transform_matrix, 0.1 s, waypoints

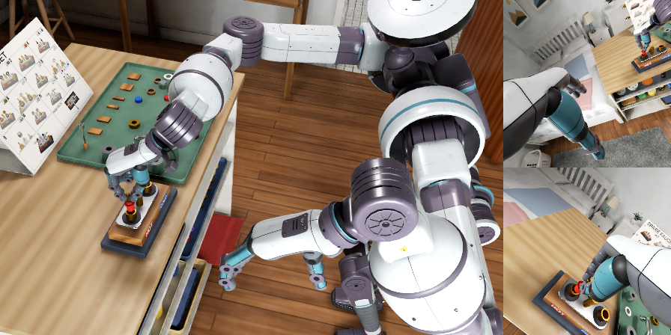R 800 305 987, 6 0 -100, 100 2 6, 0, tips 22 45 152, 25 69 155, 9 56 79. L 451 679 1229, 1 0 -100, -100 0 -1, 119, tips 21 14 152, 30 -130 154, 6 -130 154. Camera 505 1171 1927, 0 -73 -68, -100 -6 6
right matrix: -0.024 0.998 0.056 0.800 1.000 0.024 -0.001 0.305 -0.002 0.056 -0.998 0.987; gripper: 0.000; thumb: 0.022 0.045 0.152; index: 0.025 0.069 0.155; middle: 0.009 0.056 0.079
left matrix: 0.000 -1.000 0.006 0.451 -1.000 0.000 -0.003 0.679 0.003 -0.006 -1.000 1.229; gripper: 0.119; thumb: 0.021 0.014 0.152; index: 0.030 -0.130 0.154; middle: 0.006 -0.130 0.154

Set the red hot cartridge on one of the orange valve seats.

right matrix: -0.024 0.998 0.055 0.801 1.000 0.024 -0.001 0.306 -0.002 0.055 -0.998 0.984; thumb: 0.024 0.053 0.150; index: 0.026 0.060 0.152; middle: 0.009 0.056 0.078
left matrix: 0.000 -1.000 0.003 0.451 -1.000 0.000 -0.001 0.679 0.001 -0.003 -1.000 1.228
